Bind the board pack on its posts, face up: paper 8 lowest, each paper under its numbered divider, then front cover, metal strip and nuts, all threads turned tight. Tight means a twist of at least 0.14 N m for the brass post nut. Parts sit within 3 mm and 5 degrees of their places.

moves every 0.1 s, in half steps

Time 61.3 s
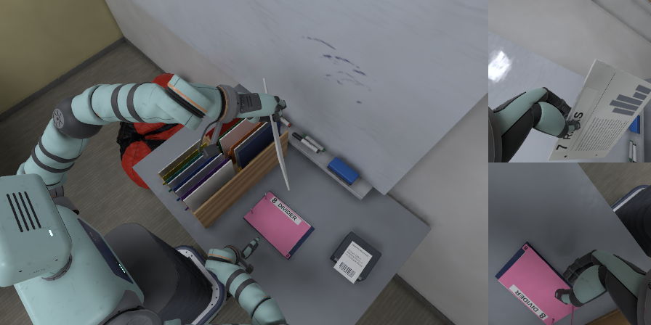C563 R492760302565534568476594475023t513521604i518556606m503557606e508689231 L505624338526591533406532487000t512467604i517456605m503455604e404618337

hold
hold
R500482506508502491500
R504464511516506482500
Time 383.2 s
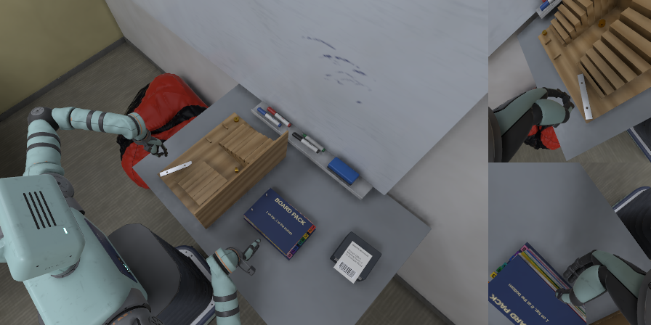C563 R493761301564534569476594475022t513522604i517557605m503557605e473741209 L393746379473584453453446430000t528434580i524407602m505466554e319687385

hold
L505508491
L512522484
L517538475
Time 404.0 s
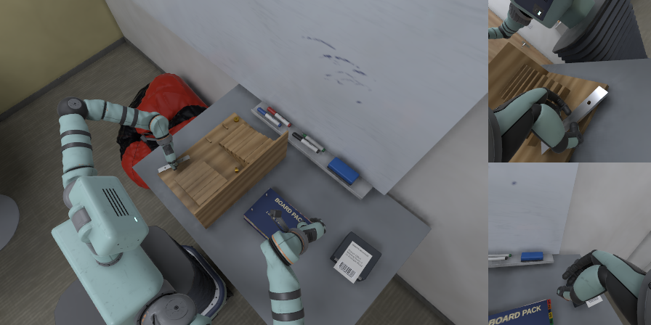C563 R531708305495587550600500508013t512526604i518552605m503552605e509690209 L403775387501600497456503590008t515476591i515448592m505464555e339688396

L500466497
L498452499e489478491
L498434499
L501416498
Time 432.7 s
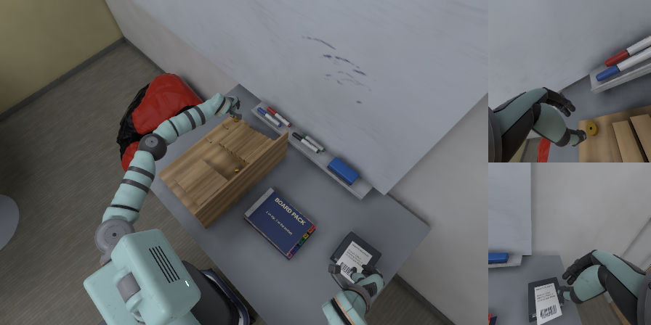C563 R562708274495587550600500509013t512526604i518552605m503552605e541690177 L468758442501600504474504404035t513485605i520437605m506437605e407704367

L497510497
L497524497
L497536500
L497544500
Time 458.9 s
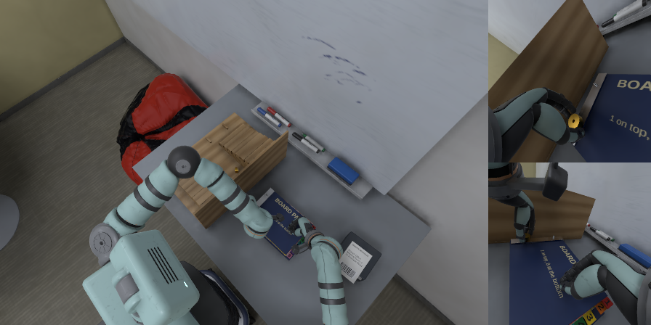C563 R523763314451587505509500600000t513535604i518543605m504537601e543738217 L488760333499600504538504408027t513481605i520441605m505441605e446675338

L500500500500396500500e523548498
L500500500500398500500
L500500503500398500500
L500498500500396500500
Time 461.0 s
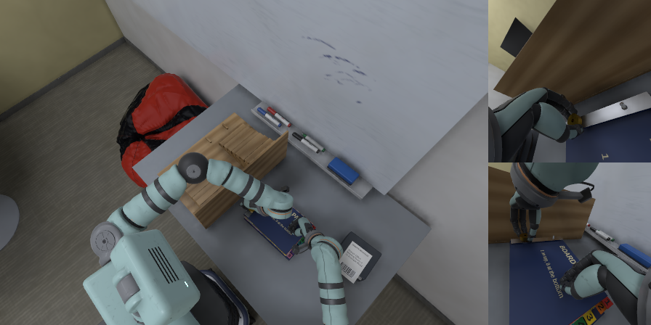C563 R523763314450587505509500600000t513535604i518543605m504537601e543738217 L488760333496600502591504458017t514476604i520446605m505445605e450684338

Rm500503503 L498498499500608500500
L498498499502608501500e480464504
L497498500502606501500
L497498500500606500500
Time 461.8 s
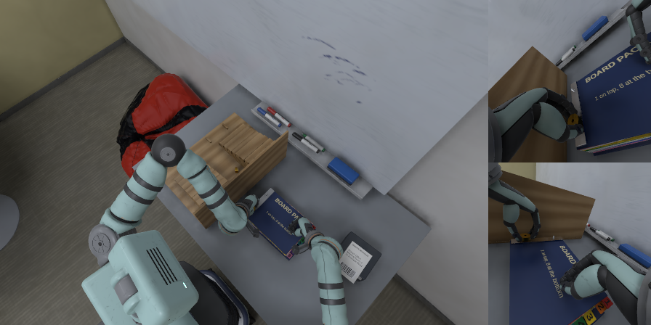C563 R523763314450587505509499600000t513535604i518543605m504538601e543737217 L488760332502600504454505411017t514476605i520446605m505445605e435669344

L497496500499560502500t499496499i500501500m500502500
L499496502498522499500t500501500i500500499m500500499
Lt500502500i500500499m500499499
L500498500t499502500i500498500m500498500
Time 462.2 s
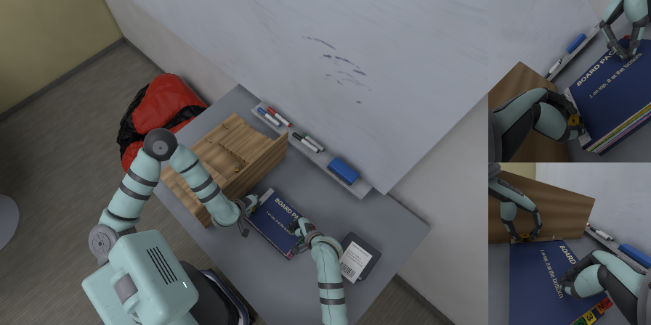C563 R523763314450587505509500600000t513534604i518543605m504537601e543737217 L488760333503600503439504421021t515478605i521445604m505444605e429668348

Lt499502500i500498500m500497500
Lt499502500i500498500
Lm500499500
hold
Lt499501500i499499501
Lm500499500
hold
Lt499500500
L500498500500492500500
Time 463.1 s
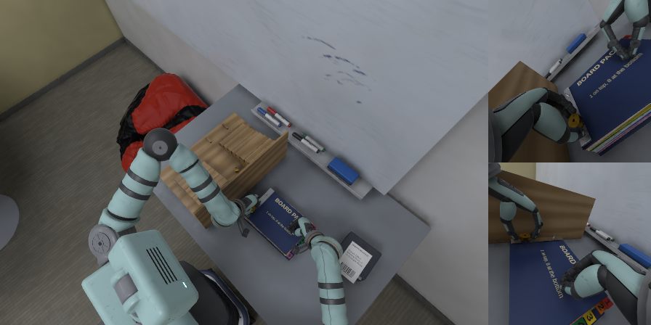C563 R523763314451587505509500600000t513534604i518543605m504537601e543737217 L488760333503600503439504421027t513480605i520441605m505441605e429668349

L500498500500454500500
L501498498500416500500i500499500
L503498497502398501500
L503500497502394501500
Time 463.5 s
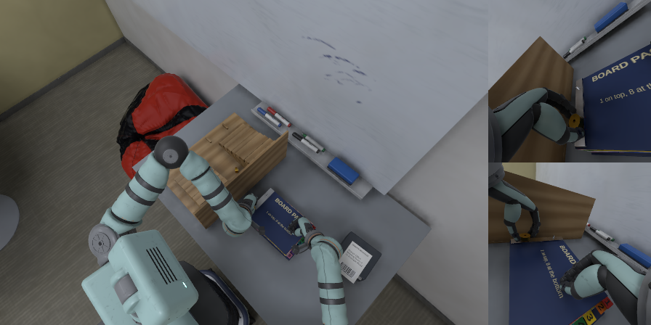C563 R523763314451587505509500600000t513534604i518543605m504537601e543737217 L488760333501600504488504401027t513480605i520441605m505441605e439670342

L501500498500394500500
L500498500500394500500
L500498500500396500500e532548491
L501498498500396500500
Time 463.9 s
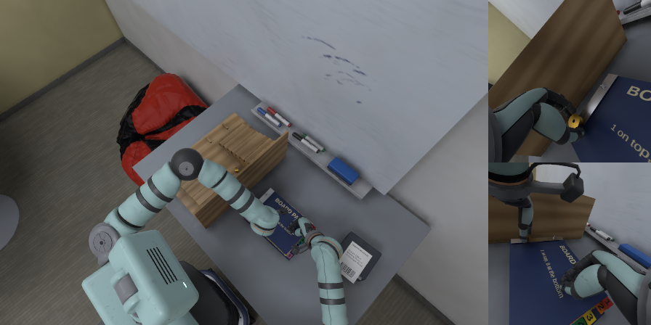C563 R523763314451587505509500600000t513534604i518543605m504537601e543737217 L488760333498600504556504418027t513480605i520441605m505441605e448678337

L500500500500396500500
L499500502500396500500
L499500502500398500500
L499500502500398500500
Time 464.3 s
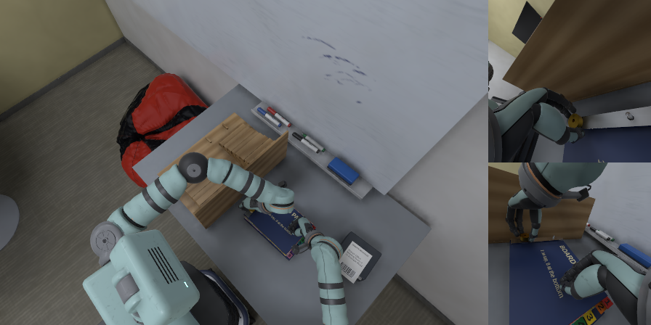C563 R523763314451587505509500600000t513534604i518543605m504537601e543738217 L488760333496600501600504494027t513480605i520441605m505441605e449688340

L499500502500396500500
L499498502500404500500t500496500i500503500m500502500
L499498502500440500500t500494500i500505500m500505500
Li500505500
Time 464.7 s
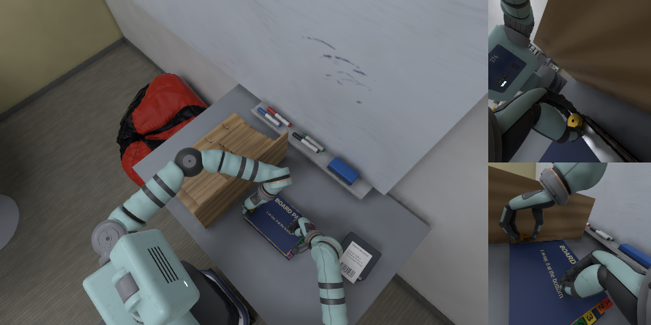C563 R523763314451587505509500600000t513534604i518543605m504537601e543738216 L488760333496600498584504554024t513479605i520442605m505442605e443695349

Lt500499500i500502500m500502500
Lt501494498i500502499m500501499
Lt501489496i499504498m500504498
L498498499500508500500t501485495i499506498m500506497
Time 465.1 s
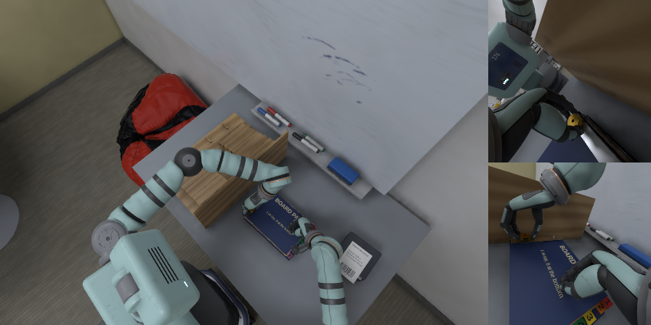C563 R523763314451587505509500600000t513534604i518543605m504537601e543738217 L488760333496600498582504557019t513476604i520445605m506444605e442696349

L500498497500544500500
L500498497500584500500
L501498496500602500500m499505499
L500498497500608500500
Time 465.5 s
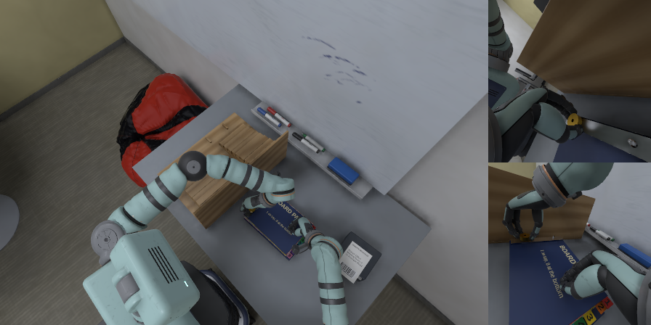C563 R523763314451587505509500600000t513534604i518543605m504537601e543737217 L488760333496600499598504518018t514476604i520446605m506444604e448689342

L498498499502608501500
L498498499502606501500
L498498499500606500500
L498498499500608500500
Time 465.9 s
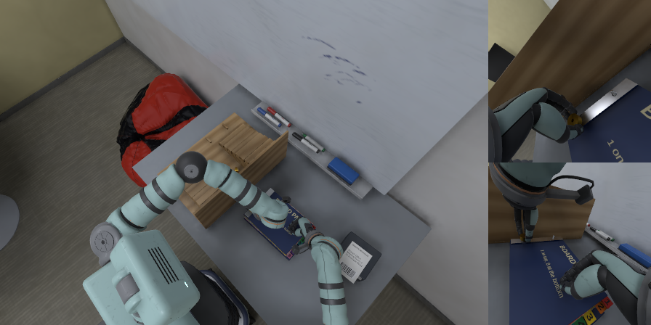C563 R523763314450587505509500600000t513534604i518543605m504538601e543738217 L489760333497600503574504433018t514475604i520445605m505445605e449679337

L497498500500608500500t498487496e474464512
L497498500500606500500
L497498500500606500500
L497498500500606500500
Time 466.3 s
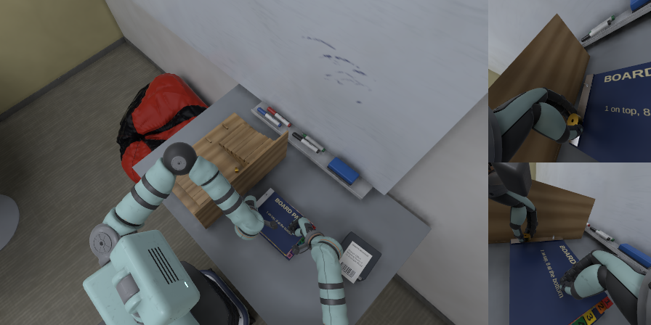C563 R523763314450587505509499600000t513535604i518543605m504538601e543738217 L488760333500600504512504401018t514476604i520446605m505445605e442671340

L497498500500606500500e438486547
L497498500500598500500t499490497i500504499m500504498
L497498500500560500500t500497500i500501500m500501500
L497498500500522500500t500501500i500499500m500499500
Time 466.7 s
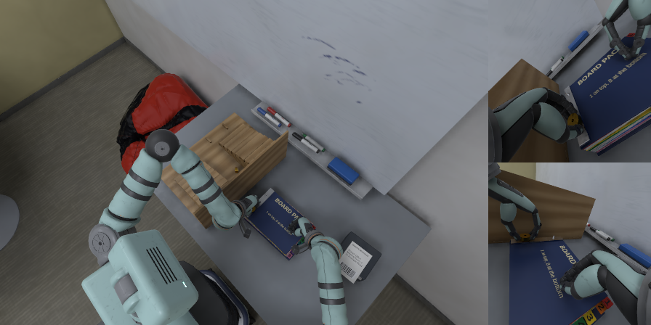C563 R523763314451587505509500600000t513534604i518543605m504537601e543737217 L488760332503600504440504420018t514476604i520445605m505444605e430669348

Lt500502500m500499500
L500498500t499502500i500498500m500498500
hold
hold
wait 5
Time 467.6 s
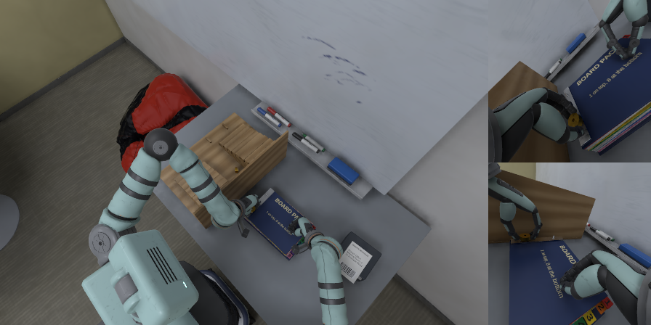C563 R523763314451587505509500600000t513534604i518543605m504537601e543737217 L488760332503600503439504421023t513478604i520442605m505442605e429669349

L500498500500492500500
L500498500500454500500
L503498500500416500500
L504498498500398500500
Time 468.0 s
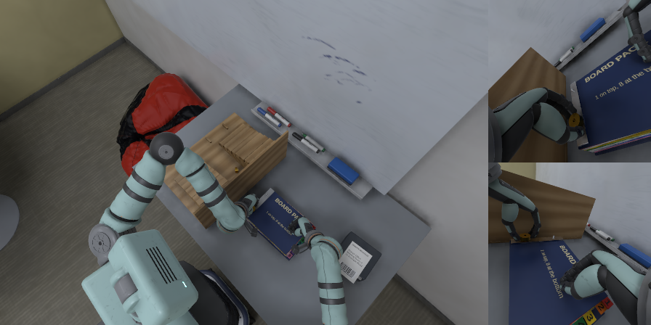C563 R523763314451587505509500600000t513534604i518543605m504537601e543737217 L488760333502600504459504409024t513479604i520442605m505442605e436670345

L503498497500394500500
L501498498502394501500
L500498500502394501500t500500499
L500500500500396500500
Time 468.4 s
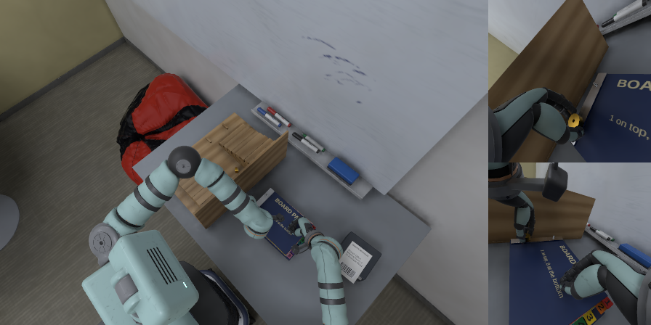C563 R523763314451587505509500600000t513534604i518543605m504537601e543737217 L488760333498600504548504412024t513479604i520442605m505442605e446676338

L502500501500396500500
L500498500500396500500t500501500
L500498500500396500500i500499500
L499500502500396500500t500501501m500499500
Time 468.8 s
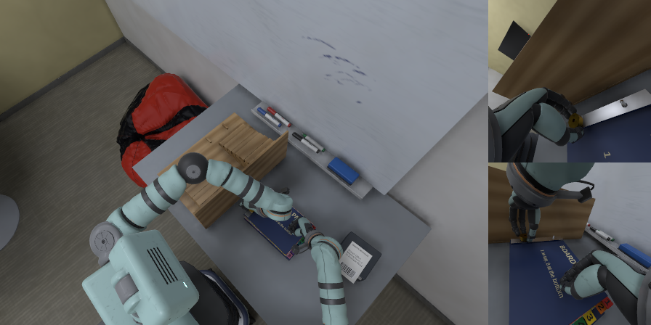C563 R523763314451587505509500600000t513534604i518543605m504537601e543737217 L488760333496600502593504464024t513479604i520442605m505442605e450685338

L499500502500396500500m501499500
L499500502500396500500i500499500e473554546
L497498503500404500500t500498500i500503500m501503500
L497498503500442500500t500495500i500505500m500505500
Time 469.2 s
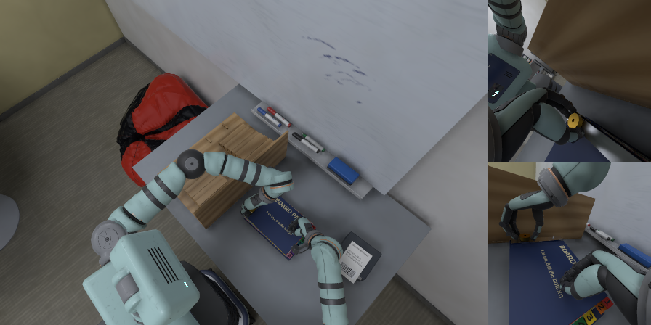C563 R523763314451587505509500600000t513534604i518543605m504537601e543738217 L488760333496600498587504550026t513480605i520442605m506442605e444695348

L498498499500480500500t500495500
Rt500509497i500494498m500502503 Lt500498500i499500500m500501500
Rt502520491i499487494m500498501 Lt500494498i499501499m500502498
Rt504530484i498480489m500495499 Lt500490497i499503499m500503498
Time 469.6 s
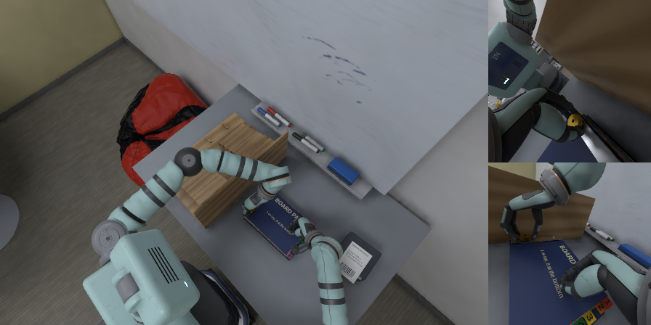C563 R523763314451587505509500600000t513536603i517542605m504537601e543738217 L488760333496600498582504558020t513478605i520445605m506444605e442696349

Rt504529484 L500498500500508500500
L500498497500546500500i500504499m500504499
L500498497500586500500
L500496497500602500500t500490498i500505499m500505499
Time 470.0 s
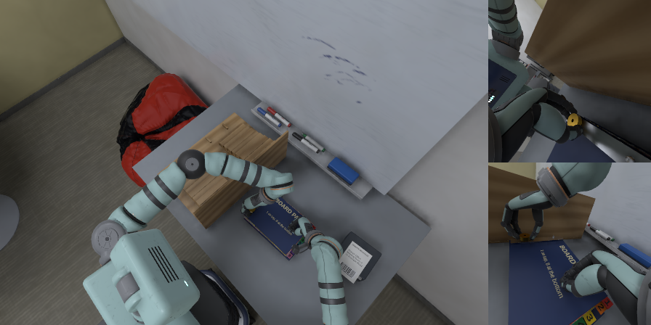C563 R523763314451587505509500600000t513539603i518542605m504536601e543738217 L488760333496600499596504527018t513476604i520446605m506445605e447692344

Rt503523487i498482491m500497500 L500498497500606500500t500488497
Rt502515492i499488494m499499501 L500498497500608500500t500487496i499506498m499506498
Rt500507496i500493497m499502503 L498498499500606500500
Rt499499499i500499500m498504504 L498498499502606501500
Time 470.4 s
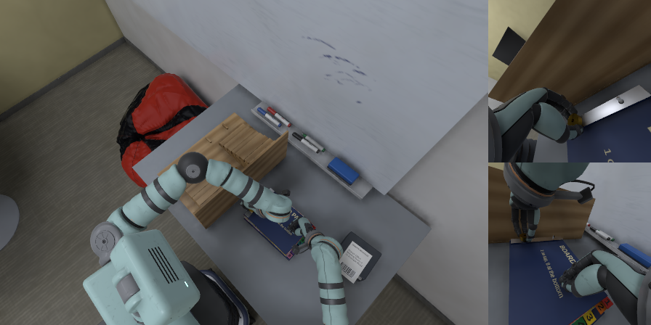C563 R523763314451587505509500600000t513539603i520542605m504536601e543738217 L488760333496600502586504449017t513476604i520446605m505445605e449682338

Rt499498499i499501500 L498498499501606498500i499505499m500505498
L498498499500606500500
L497496500500606500500e466470521
Rt499500500m499506505 L497496500500606500500
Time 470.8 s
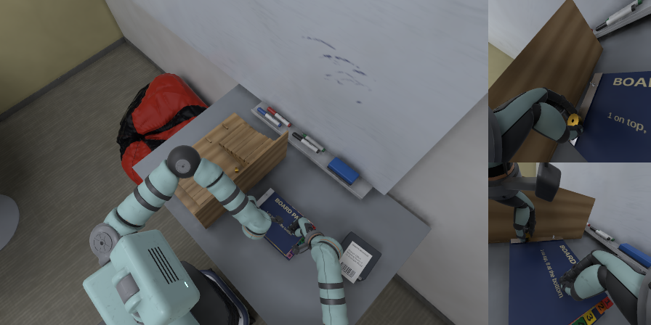C563 R523763314451587505509500600000t513535602i519542605m504535600e543738217 L488760333499600504522504403018t514476604i520446605m505446605e444673339

L497498500500606500500
L497498500500606500500
L497498500498598499500t499490498i499504499m500503499
L497496500498560499500t500497500i500501500m500501500
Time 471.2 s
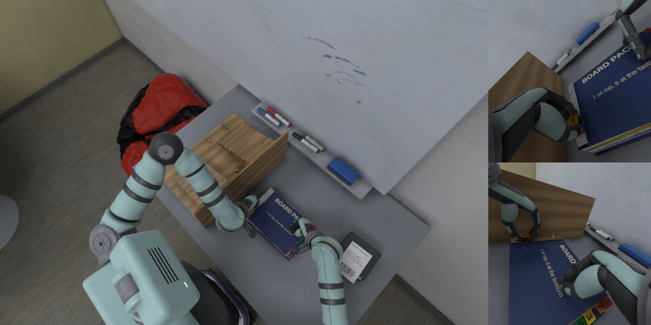C563 R523763314451587505509500600000t513535603i519542605m504535600e543738217 L488760332502600504447505416018t514476604i520446605m505445605e432669347

Rt501512495i499494497m499503503 L497496500500522500500t500501500i500499500m500499500
Rt503523488i498486492m499500501 L500498500t499502500m500499500
Rt504528484i497483489m500498500 Lt499502500i500499500m500498500
Rt504526486 Lt499502500i500498500m500498500
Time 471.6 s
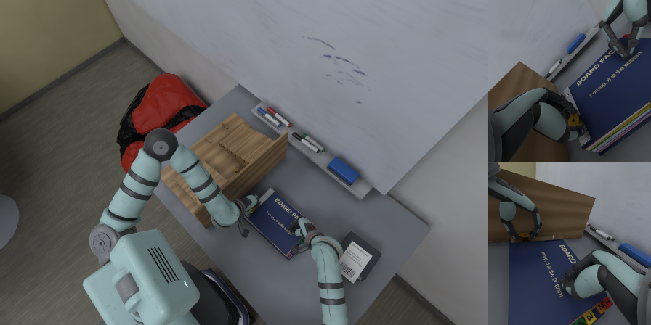C563 R523763314451587505509500600000t512538602i517542605m504534599e543738217 L488760333503600504438505421022t514478604i520444605m505444605e430668349

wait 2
Ri498482490 Li500499500m500499500
Li500499500
Rt505521488 Lt499501500i500499500
Li500499500
hold
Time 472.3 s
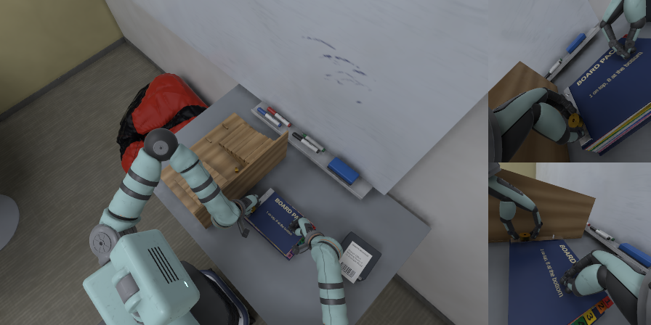C563 R523763314451587505509500600000t512544601i518541604m504534599e543738216 L488760333503600504439505421026t513480604i520442605m505442605e429668349

Ri498482490 L500498500500492500500m501499500
L500498500500454500500
L501498498500416500500
L503498497500398500500
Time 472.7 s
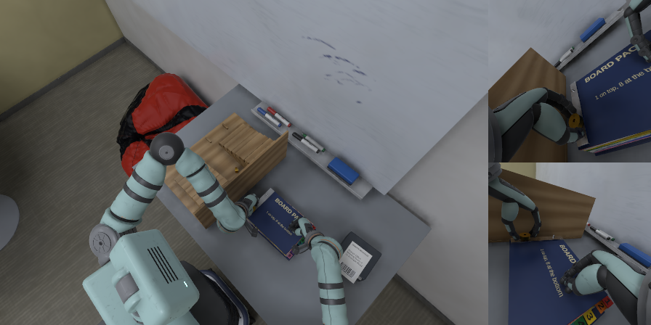C563 R523763314451587505509500600000t511544601i518541604m504534599e543738216 L488760333501600504468504405027t513480604i520441605m506441605e436669344

L503498497500394500500
L500500497500394500500
L498498499500394500500
L500498500500396500500
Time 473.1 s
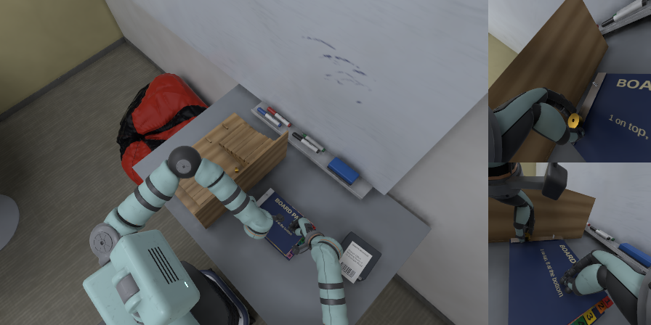C563 R523763314451587505509500600000t511544601i518541604m504534599e543738217 L488760333498600504548504412027t513480604i520441605m506441605e446676338

L500498500500396500500
L499500502500396500500
L500500503500396500500e505552515
L499498502500396500500
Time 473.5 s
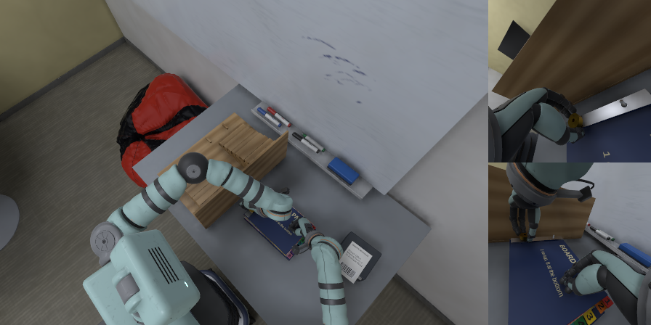C563 R523763314451587505509500600000t511544601i518541604m504534599e543738216 L488760333496600501597504474027t513480604i520441605m506441605e450685339

L499498502500396500500
L499500502500398500500
L496500502500404500500t500497500i500503500m500503500
L496498502500440500500t500495500i500505500m500505500
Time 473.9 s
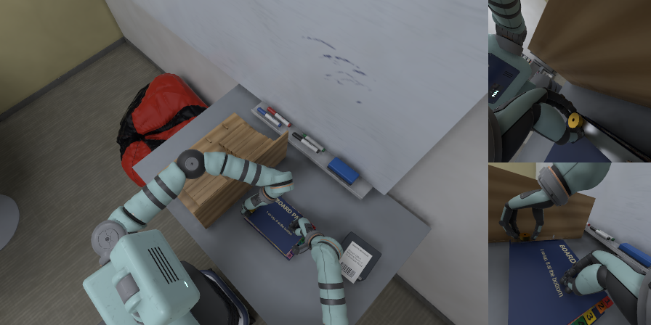C563 R523763314451587505509500600000t511544601i518541604m504534599e543738216 L488760333496600499591504542027t513480604i520441605m506441605e444695348

Lt500495500i500505500
Lt500499500i500501500m499500500
Lt501494498i499502499m499501499
Lt501490497i499504498m500503498
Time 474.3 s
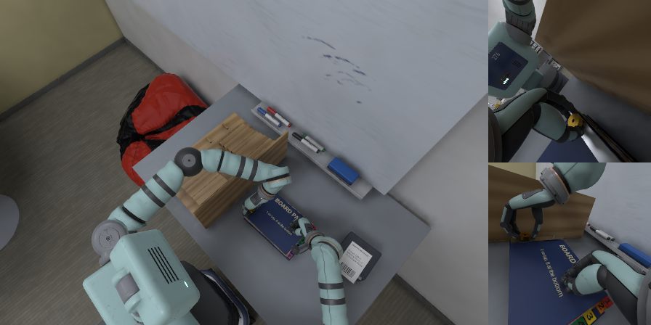C563 R523763314451587505509500600000t511544601i518541604m504534599e543738216 L488760333496600498582504557021t513478605i520445605m505444605e442696349

L500498500500508500500t501493498i499503499m500503499
L500498497500544500500t501492498
L500498497500584500500i500504499m500503499
L500498497500602500500t500491498
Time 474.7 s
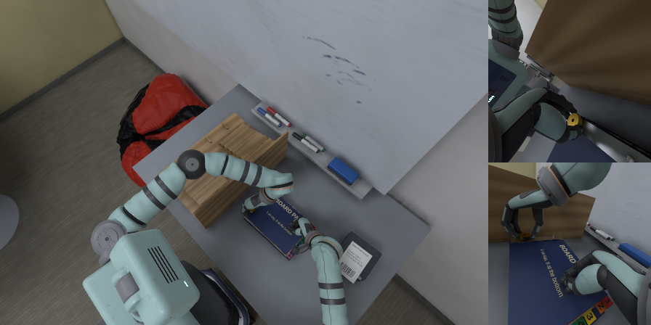C563 R523763314451587505509500600000t511544601i518541604m504534599e543738216 L488760333496600499596504527019t514476604i520445605m505445605e447692344

L500498497500606500500t499490498i499505499m500504499
L498498499500606500500t499489497i499506499
L498498499500606500500i499506498m500505498
L498498499501606498500t499487496i499508498m500506498
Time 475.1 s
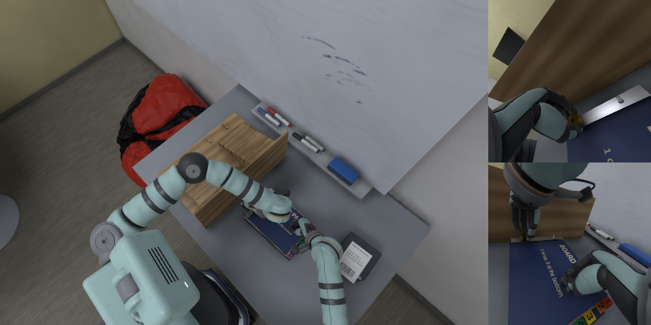C563 R523763314451587505509500600000t511545601i518541604m504534599e543738216 L489760333496600502586504449018t514476604i520445605m505445605e449682337

L498498499501606498500i499507498
L497496500500604500500e474470514
L497496500502604501500
L497498500500604500500
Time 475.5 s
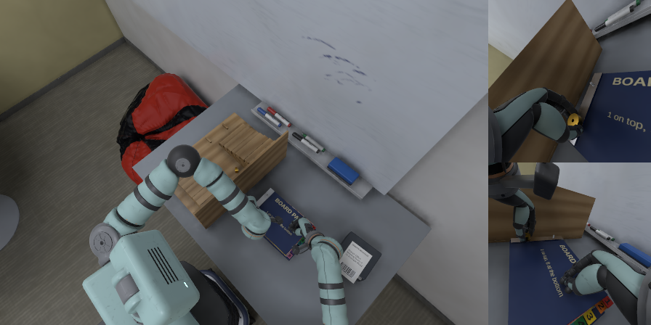C563 R523763314451587505509500600000t511545601i518541604m504534599e543738216 L488760332499600505521505402017t513476604i520446605m505445605e444674339

L497498500500604500500
L497498500500604500500
L497498500498596499500t500490498i499505499m500504499
L497496500498558499500t500497499i500502499m500502499
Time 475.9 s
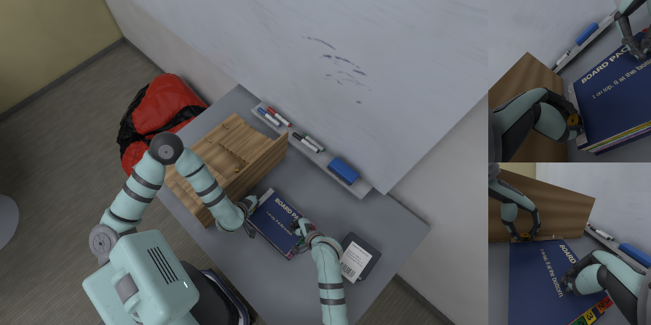C563 R523763314451587505509500600000t511545601i518541604m504534599e543738216 L488760332502600504446505416018t513476604i520446605m505445605e432669347

L499496502500518500500t500501500i500499500m500500499
L502498501500502500500t500502500m500499500
Lt500502500i500499500m500498500
L500498500t500502500i500498500m500498500
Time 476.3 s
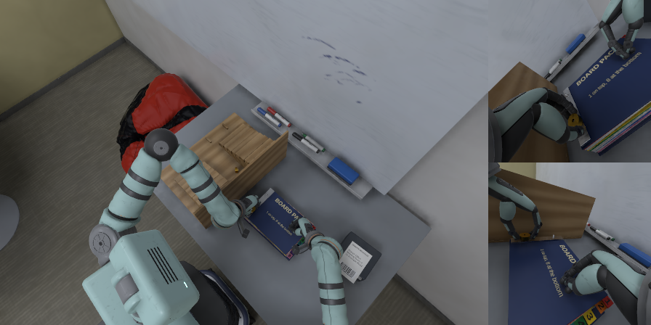C563 R523763314451587505509500600000t511545601i518541604m504534599e543738216 L488760332503600504438505421023t513478604i520443605m505443605e430668349

Lm500498500
Li500498500m500499500
Lt499501500
hold
Lt499501500m500499500
Lt500501500
L500498500500492500500i500499500
L500498500500454500500
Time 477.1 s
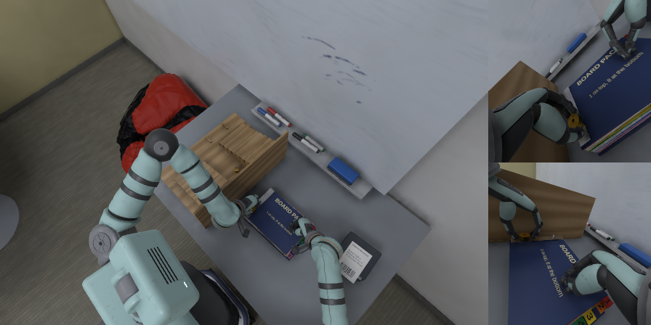C563 R523763314451587505509500600000t511545601i518541604m504533599e543738216 L488760332503600504441505420026t513480604i520441605m505441605e430669348

L501498498500416500500
L501498498500398500500
L501498498500394500500
L500498500500394500500
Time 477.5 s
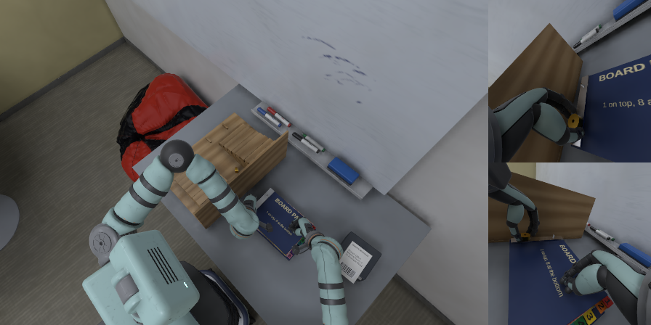C563 R523763314451587505509500600000t511545601i518541604m504533599e543738216 L488760333500600504509504400027t513480604i520441605m505441605e442672340

L500498500500394500500
L500498500500396500500
L500498500500396500500
L499500502500396500500
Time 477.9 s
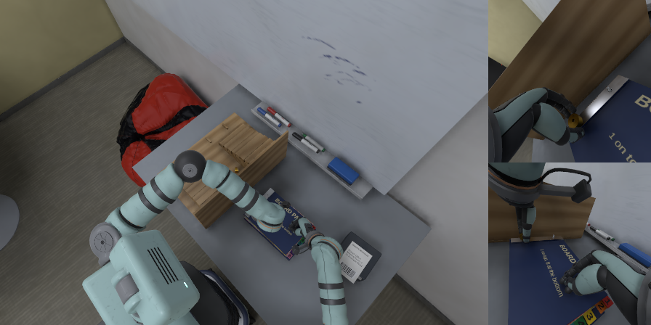C563 R523763314451587505509500600000t511545601i518541604m504534599e543738216 L488760332497600502579504438027t513480604i520441605m505441605e449680337

L499500502500398500500e505550515
L499498502500398500500
L497498503500396500500
L497498503500396500500
